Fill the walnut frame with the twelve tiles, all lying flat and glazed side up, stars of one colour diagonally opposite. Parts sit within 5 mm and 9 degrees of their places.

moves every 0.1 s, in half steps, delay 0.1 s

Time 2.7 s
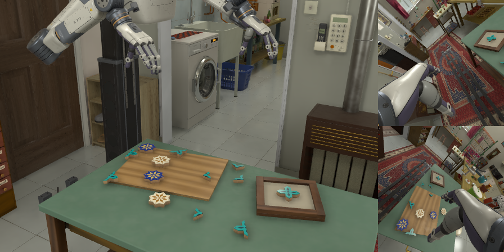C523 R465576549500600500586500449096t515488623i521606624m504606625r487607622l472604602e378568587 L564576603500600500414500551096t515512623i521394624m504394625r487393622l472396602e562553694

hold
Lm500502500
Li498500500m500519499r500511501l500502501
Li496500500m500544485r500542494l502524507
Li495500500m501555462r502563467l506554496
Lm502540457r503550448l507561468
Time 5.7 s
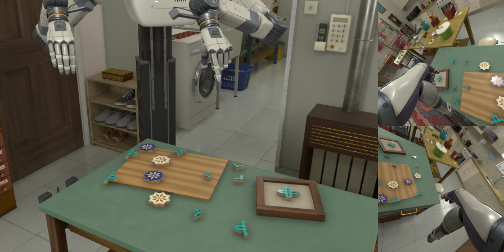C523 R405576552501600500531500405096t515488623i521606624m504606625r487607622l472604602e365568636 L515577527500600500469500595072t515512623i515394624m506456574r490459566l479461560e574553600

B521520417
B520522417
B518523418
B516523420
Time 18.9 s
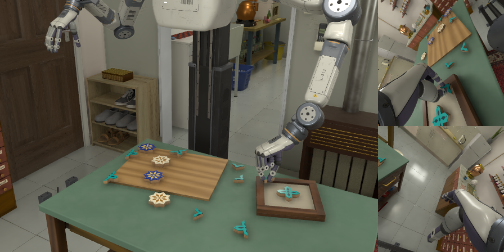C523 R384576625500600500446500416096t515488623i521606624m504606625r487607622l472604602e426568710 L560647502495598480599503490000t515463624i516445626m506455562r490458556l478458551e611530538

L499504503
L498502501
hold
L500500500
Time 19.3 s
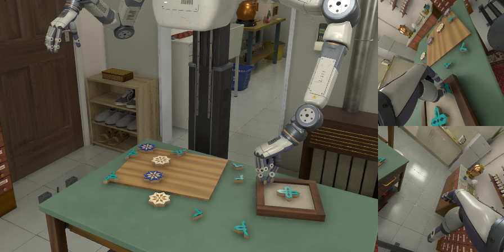C523 R384576625500600500446500416096t515488623i521606624m504606625r487607622l472604602e426568710 L560648503495598480599503490000t515463624i516445626m506455562r490458556l478458551e610530537

hold
hold
Lt502494498i501506498
Lt499500500i500501500
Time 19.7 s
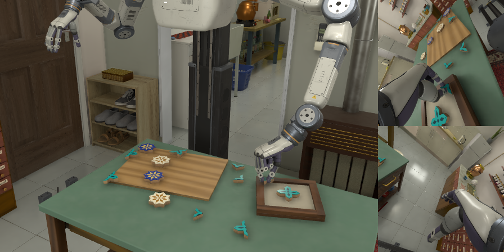C523 R384576625500600500446500416096t515488623i521606624m504606625r487607622l472604602e426568710 L560648503495598480599503490000t515463624i516445626m506455562r490458556l478458551e610530537

Lt500502500i500498500
Lt500504500i500496500
Lt500504500i499496500
Li499495500m500500501
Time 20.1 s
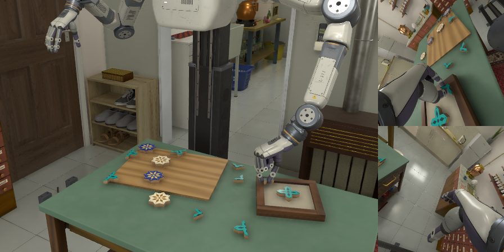C523 R384576625500600500446500416096t515488623i521606624m504606625r487607622l472604602e426568710 L560648503495598480599503490003t515467624i516442626m506455562r490458556l478458551e610530537

Lt500501500i499497500m500500502r500502503l500501501
Lm500501507r500502506l501502505
Lm500501504r500500505l500502504
Lm500501507r500500503l500500504
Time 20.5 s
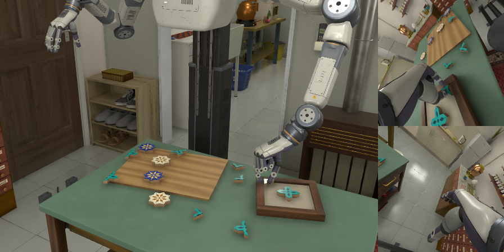C523 R384576625500600500446500416096t515488623i521606624m504606625r487607622l472604602e426568710 L560648503495598480599503490007t515468624i515438626m507456567r490460560l478460554e610530537

Lm500500505r500500502l500501504
Lm500500505r500500502l501501504
Lr500500502
L500500500504504500500m500500502r500500502
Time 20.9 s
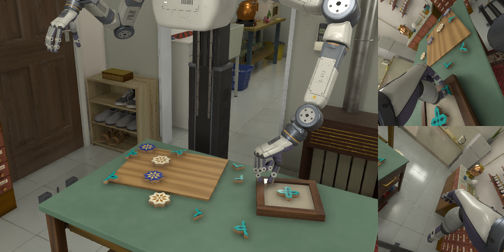C523 R384576625500600500446500416096t515488623i521606624m504606625r487607622l472604602e426568710 L560648503495598480599503490006t515469624i515438626m507456573r490459563l478461559e610530537

L498500501508508498500r500500502
L497500499512510497500
L497500502514506496500
L497500502514502496500
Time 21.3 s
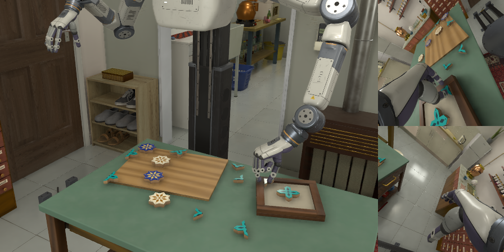C523 R384576625500600500446500416096t515488623i521606624m504606625r487607622l472604602e426568710 L559648503496599487599502485006t515469624i515438626m507456574r490459565l479461559e609531536

L497498502514500496500
L497500499513500495500
L499500498513500495500
L501498497510500497500
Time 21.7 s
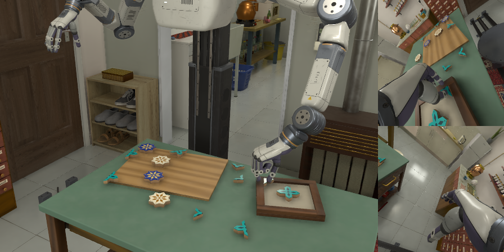C523 R384576625500600500446500416096t515488623i521606624m504606625r487607622l472604602e426568710 L559648504499600497599501485006t515469624i515438626m507456574r490459566l479461559e606531533

L503496494
L504498495
hold
hold
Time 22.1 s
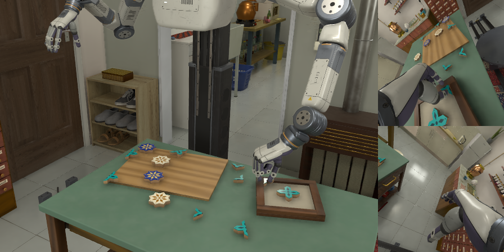C523 R384576625500600500446500416096t515488623i521606624m504606625r487607622l472604602e426568710 L559648503500600500599500485006t515469624i515438626m507456574r490459566l479461559e605531532

hold
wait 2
L500484500t501511500i500489500
L496468498500498500500t501512500i500488500
L480458486500490500500t500510500
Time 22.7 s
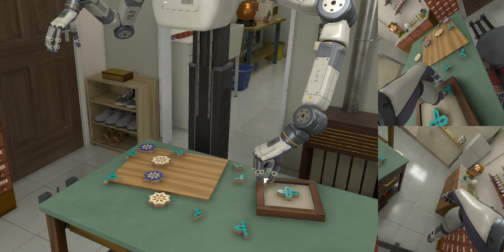C523 R384576625500600500446500416096t515488623i521606624m504606625r487607622l472604602e426568710 L559645503500600500599500485014t515474625i515433626m507456574r490459566l479461559e605530532

L461460474502482499500
L439472460502474499500
L422484451500468500500
L415494446500464500500
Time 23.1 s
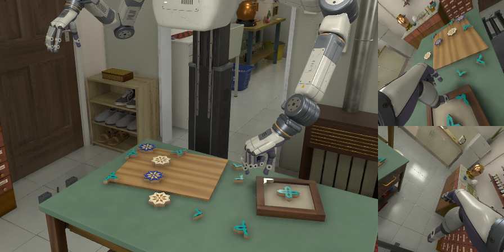C523 R384576625500600500446500416096t515488623i521606624m504606625r487607622l472604602e426568710 L549638496500600500600500500024t515480624i515426626m507456574r490459566l479461559e606526532

L417500447500464500500
L417504447498464501500
L416508445498464501500
L415512446500464500500
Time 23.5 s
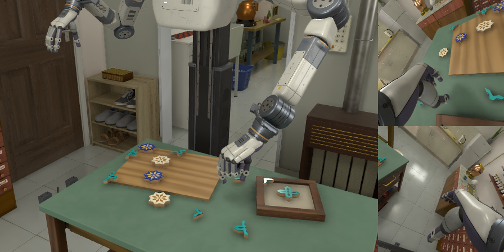C523 R384576625500600500446500416096t515488623i521606624m504606625r487607622l472604602e426568710 L529639483500600500595500530024t515481624i515426626m507456574r490459566l479461559e593529522

L415516446500464500500
L422520451499468498500
L435524457499472498500
L454526469498480501500
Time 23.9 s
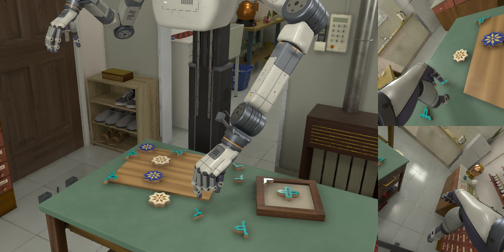C523 R384576625500600500446500416096t515488623i521606624m504606625r487607622l472604602e426568710 L514642473500600501587500550024t515481624i515426626m507456574r490459566l479461559e578531515

L471526482498486501500
L487518494
hold
hold
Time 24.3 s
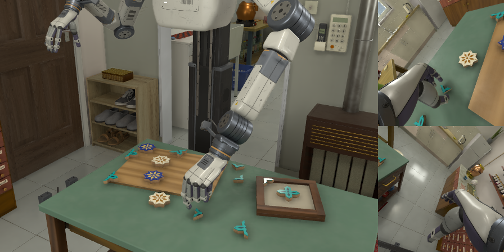C523 R384576625500600500446500416096t515488623i521606624m504606625r487607622l472604602e426568710 L508647470500600500582500558024t515481624i515426626m507456574r490459566l479461559e569535514

hold
hold
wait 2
L502514499t500493500i500506500
L502530499
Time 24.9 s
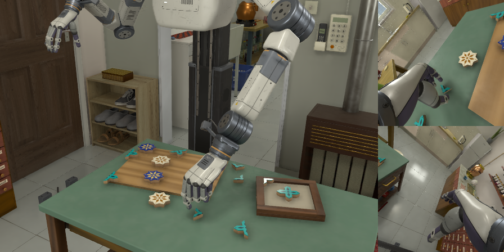C523 R384576625500600500446500416096t515488623i521606624m504606625r487607622l472604602e426568710 L508647470499600500582500558024t515480624i515426626m507456574r490459566l479461559e569535514

L500532500t500494500i500507500
L500522500t500495500i500507500
L500512500t500496500i500507500
Lt500496500i500507500
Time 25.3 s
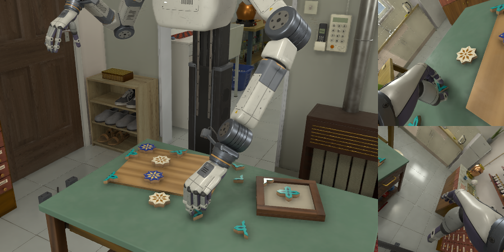C523 R384576625500600500446500416096t515488623i521606624m504606625r487607622l472604602e426568710 L508653469500600500582500558012t515472625i515435626m507456574r490459566l479461559e568541516

Lt500496500i501507500
Lt500495500i501507500
Lt500495500i501507500
Lt500495500i501507499
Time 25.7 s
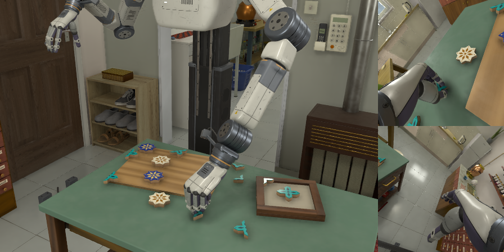C523 R384576625500600500446500416096t515488623i521606624m504606625r487607622l472604602e426568710 L508653469500600500582500557002t515467625i516444626m507456574r490459566l479461559e568542516

Lt500499500i501504499
Lt500495498i501507498m500500499
Lt500490496i501510496m500500497r500500498l500499498
Lt501487495i501512495r500500497l501500497
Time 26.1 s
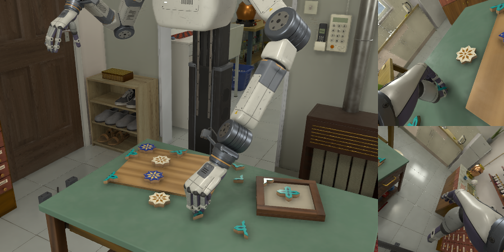C523 R384576625500600500446500416096t515488623i521606624m504606625r487607622l472604602e426568710 L508653469500600500582500557000t515466625i517447626m507456574r490459566l479461559e568542516

Li502512495m500500497l501500497
Lm500500497r500500497l501499498
Lt502489497m500500497r500500497l501500498
Lm500500497l500500498
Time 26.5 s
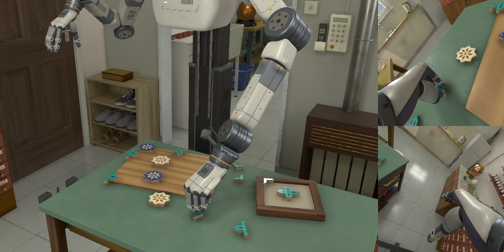C523 R384576625500600500446500416096t515488623i521606624m504606625r487607622l472604602e426568710 L508653469500600500582500557000t515465624i516447626m507456570r490459562l479460556e568542516

Lm500500497r500499497l500500498
hold
Lt502488497m500500497r500499497l500499498
Le492492495
hold
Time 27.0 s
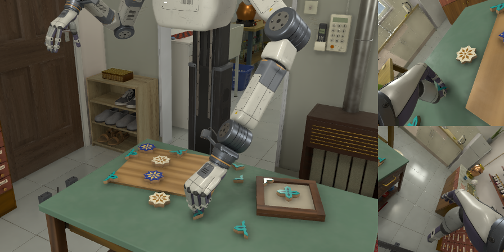C523 R384576625500600500446500416096t515488623i521606624m504606625r487607622l472604602e426568710 L508653469500600500582500557000t515465624i516447626m507456566r490459558l479460553e568542516

Lm500499498r500499499l500499499
hold
Le492494495
hold
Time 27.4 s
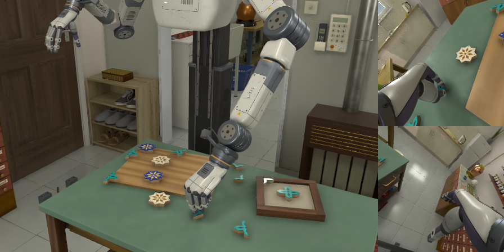C523 R384576625500600500446500416096t515488623i521606624m504606625r487607622l472604602e426568710 L508653469500600500582500557000t515465624i516447626m507455563r490458557l478459552e567541515

hold
hold
Le491492496
L500496500
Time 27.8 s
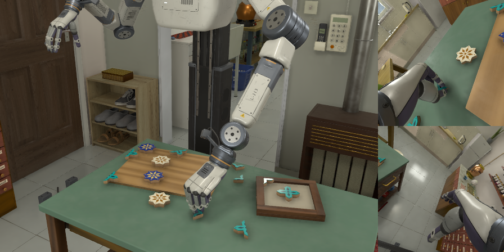C523 R384576625500600500446500416096t515488623i521606624m504606625r487607622l472604602e425568710 L508653469500600500582500557000t515465624i516447626m507455563r490458557l478458551e566540515

L499482498501500502500
L504468500504500502500
L516452504506496503500
L532446511506490503500
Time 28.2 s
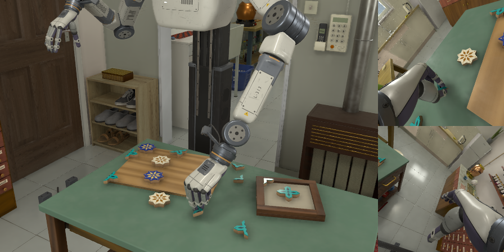C523 R384576625500600500446500416096t515488623i521606624m504606625r487607622l472604602e426568710 L508650469499600501582500557000t515465624i516447626m507455563r490458557l478458551e566536513

L559458525506480503500
L584474536506472503500
L601482538505470504500
L604486534503470505500
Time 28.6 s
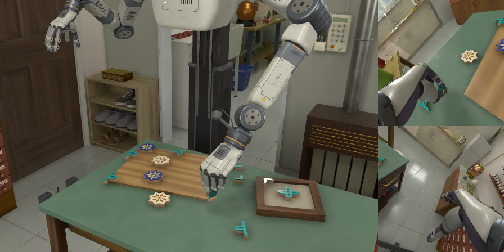C523 R384576625500600500446500416096t515488623i521606624m504606625r487607622l472604602e426568710 L520641475496600506573499568000t515465624i516447626m507455563r490458557l478458551e586532519

L602490535503468505500
L599494537505468504500
L601496538505468504500
L600500536503468505500e552474548
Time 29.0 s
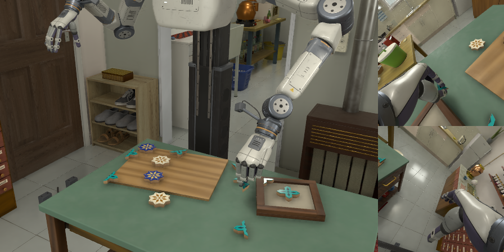C523 R384576625500600500446500416096t515488623i521606624m504606625r487607622l472604602e426568710 L542638483491599507555499583000t515465624i516447626m507455563r490458557l478458551e607532535

L595502534503470505500e541466538
L587504532504472507500e532466530
L585506533503474505500i502511496r500499499l500500499e522472522
L589508536503472505500
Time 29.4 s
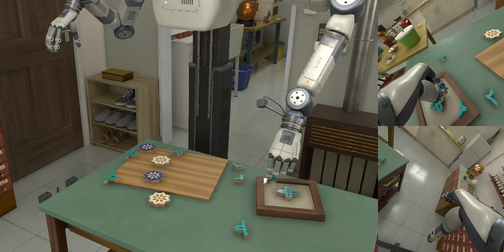C523 R384576625500600500446500416096t515488623i521606624m504606625r487607622l472604602e426568710 L563638490486599506536499593000t515465624i516447626m507455563r490458557l478458551e616526543

L582510533503474505500
L567512527502478503500
L553510520500482504500
L546512519500486504500
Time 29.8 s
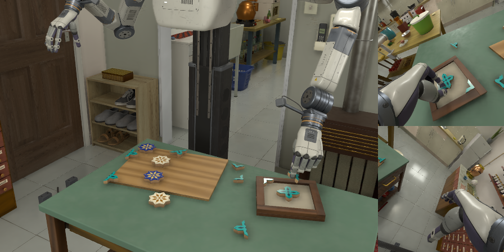C523 R384576625500600500446500416096t515488623i521606624m504606625r487607622l472604602e426568710 L579640496482598505518499598000t515465624i517447626m507455563r490457556l478458551e619520546

L537514515501488502500e510506513
L528516511500490500500e512516521
L526514512502492499500e512518523
L517508506e506508515
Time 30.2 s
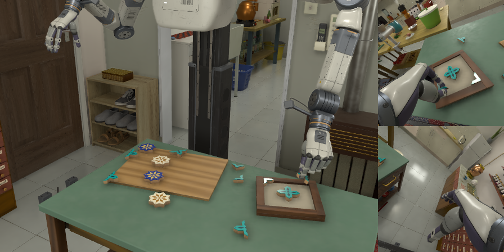C523 R384576625500600500446500416096t515488623i521606624m504606625r487607622l472604602e425569710 L587643499479598503510499600000t515465624i517447626m507455563r490457556l478458551e620521548

hold
hold
hold
Lt503488496
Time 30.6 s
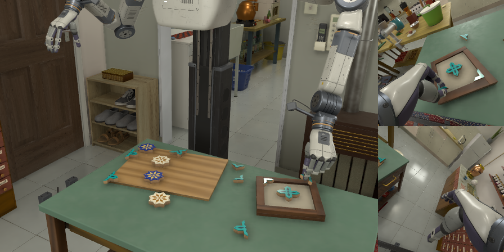C523 R384576625500600500446500416096t515488623i521606624m504606625r487607622l472604602e426568710 L589644500479598503508498600000t515465624i517447626m507455563r490457556l478458551e621522550

hold
hold
hold
hold
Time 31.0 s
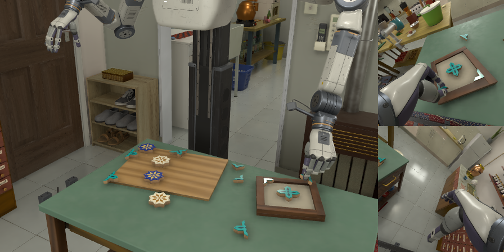C523 R384576625500600500446500416096t515488623i521606624m504606625r487607622l472604602e426568710 L589644500480598503508498600000t516465624i517446626m507455563r490457556l478458551e621522550

hold
L498508501498502501500
L498516501
L498518501498502501500e508528521
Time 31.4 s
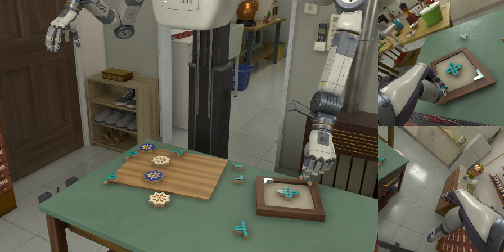C523 R384576625500600500446500416096t515488623i521606624m504606625r487607622l472604602e426568710 L589645500479598503509499600000t516465624i517446626m507455563r490457556l478458551e621523551

L500514500e508524521
L502512503e507518519
L503508501e505512516
L504506502e504512514
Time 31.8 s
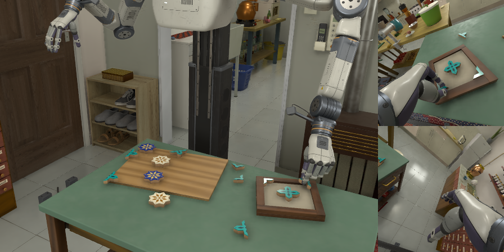C523 R384576625500600500446500416096t515488623i521606624m504606625r487607622l472604602e425568710 L589648500479598502509500600000t516465624i517446626m507455563r490457556l478458551e623528555

Le501504506
hold
hold
hold
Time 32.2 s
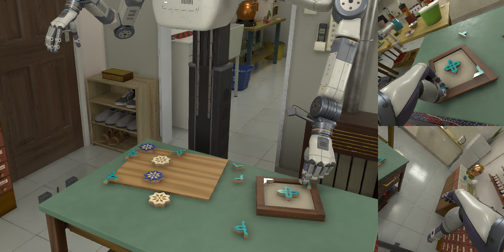C523 R384576625500600500446500416096t515488623i521606624m504606625r487607622l472604602e426568710 L589648501479598502509500600000t516465624i517446626m507455563r490457556l478458551e623530556

Lt501494498i501506498
Lt499500500i500501500
L500498500t500502500i500498500
Lt500504500i499496500
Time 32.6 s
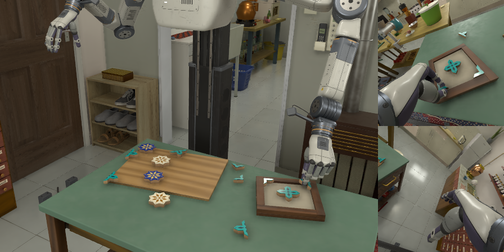C523 R384576625500600500446500416096t515488623i521606624m504606625r487607622l472604602e426568710 L589648501479598502509500600001t515466624i516445626m507455563r490457556l478458551e623530556

Lt500505500i499492499m500500502r500501502l500501501
Lm500500504r500503503l501502505
Lt500499500i500496500m500501504r500501505l501501504
Li500499500m500501507r500501503l501502504
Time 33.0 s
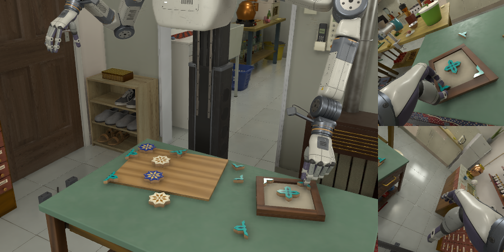C523 R384576625500600500446500416096t515488623i521606624m504606625r487607622l472604602e426568710 L589648501479598502509500600009t515471624i516438625m507455566r490459558l478460553e623529556

Lm499500504r500500502l500501504
Lm499499504r499499504l500500504
Lm500500502r499500504
Lm500500502r500500502l501500502
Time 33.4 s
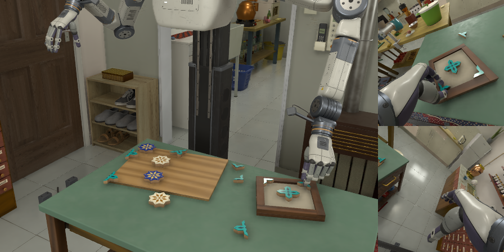C523 R384576625500600500446500416096t515488623i521606624m504606625r487607622l472604602e426568710 L589648501479598502509500600006t515468624i516438625m506456571r490459563l478461558e623529556

Lm500500502r500500502
L499500503501504497500m500500502r500500501e502502503
L497502506499510491500r500501501e501500502
L493502509497510488500r500501501
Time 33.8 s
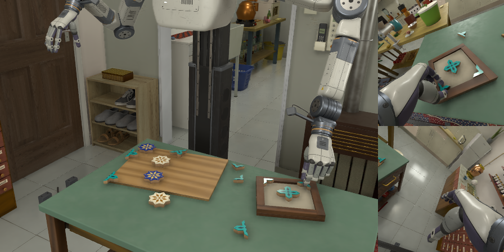C523 R384576625500600500446500416096t515488623i521606624m504606625r487607622l472604602e426568710 L589648501482598503513499599006t515468624i516438625m506456574r490459565l479461560e623529557

L496500505496506486500
L500500504499502487500
L502500503499500487500
L501500502496500486500
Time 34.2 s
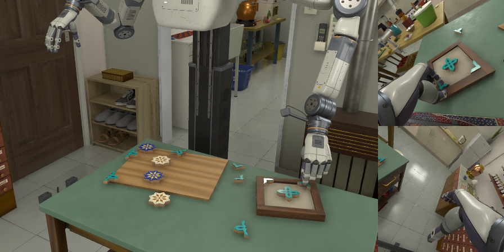C523 R384576625500600500446500416096t515488623i521606624m504606625r487607622l472604602e426568710 L589648502491600502515500599006t515468624i516438625m506456574r490460566l479461560e622528553

L500500500496500486500
L497498499498500489500
L495496499
L495498496
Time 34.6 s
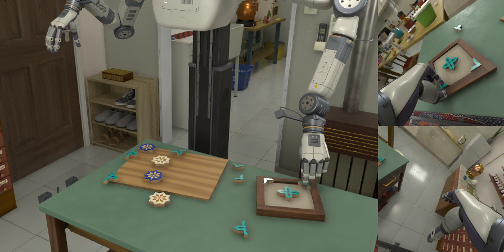C523 R384576625500600500446500416096t515488623i521606624m504606625r487607622l472604602e426568710 L589648502500600500515500599006t515468624i516438625m506456574r490460566l479461560e621527552

L497500499
hold
hold
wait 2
L500484500t499512500i499488500
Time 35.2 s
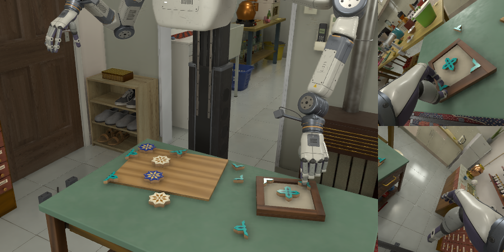C523 R384576625500600500446500416096t515488623i521606624m504606625r487607622l472604602e426568710 L588648502500600500515500599006t515468624i516438625m506456574r490460566l479461560e621527551

L497466502
L479458512500494500500t500510500
L458460527500484500500
L439472546500476500500
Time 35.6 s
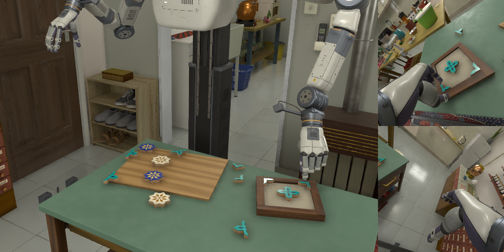C523 R384576625500600500446500416096t515488623i521606624m504606625r487607622l472604602e426568710 L586642503499600500513500599023t515479624i515427625m506456574r490460566l479461560e620520548

L421484559502472499500
L415498564502470499500
L412504564500470500500
L411512562500470500500
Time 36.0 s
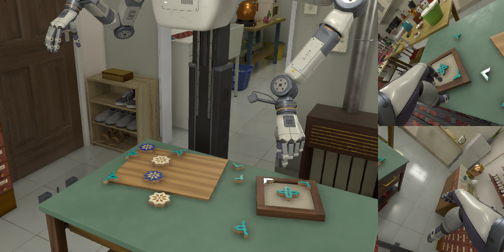C523 R384576625500600500446500416096t515488623i521606624m504606625r487607622l472604602e426568710 L571638514500600500493500600024t515480624i515426625m506456574r490460566l479461560e621526551

L415518560500470500500
L423522555500474500500e466618553
L432526550500476500500e458604546
L452528533500484500500
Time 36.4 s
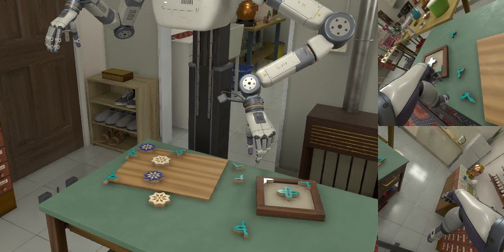C523 R384576625500600500446500416096t515488623i521606624m504606625r487607622l472604602e426568710 L553641528500600500472500596024t515480624i515426625m506456574r490460566l479461560e617552563

L472530519500490500500
L487520510
hold
L500500500
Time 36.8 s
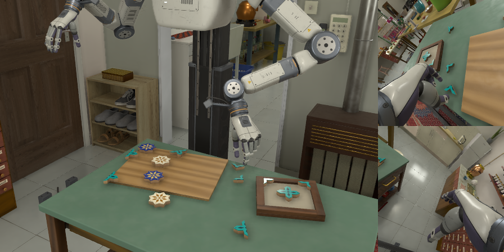C523 R384576625500600500446500416096t515488623i521606624m504606625r487607622l472604602e426568710 L545647533500600500463500593024t515480624i515426625m506456574r490460566l479461560e611564569

hold
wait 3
L500516500t500494500i500505500
L500530500
L500530500t500494500i500505500
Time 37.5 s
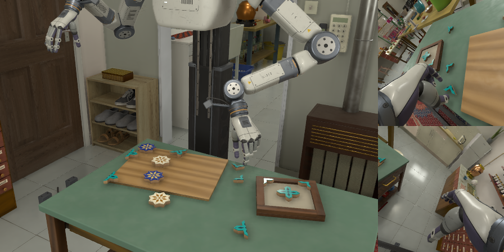C523 R384576625500600500446500416096t515488623i521606624m504606625r487607622l472604602e426568710 L545648533500600500464500593023t515479625i515427625m506456574r490460566l479461560e611564569

L500522500t500495500i500505500
L501512502t500496500i500505500
Lt500496500i500506500
Lt499496500i500506500
